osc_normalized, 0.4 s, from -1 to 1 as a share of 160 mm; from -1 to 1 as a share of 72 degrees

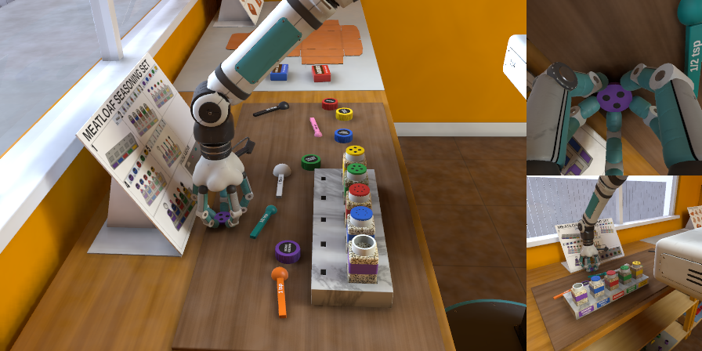R 725 71 22, 0 0 -100, -5 100 0, 33, tips 0 -24 145, 23 -8 145, 15 20 145, -15 20 145, -23 -7 145. Base. Camera 539 928 660, 10 -84 -53, -100 -9 -4

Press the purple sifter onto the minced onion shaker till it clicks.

[-0.004, 0.006, 0.035, 0.000, 0.000, 0.000, 0.80, 0.000, 0.083, -0.055, -0.100, 0.035, -0.084, -0.062, -0.083, -0.081, 0.063, -0.088, -0.087, 0.098, 0.034, -0.081, 0.000, 0.000, 0.000]
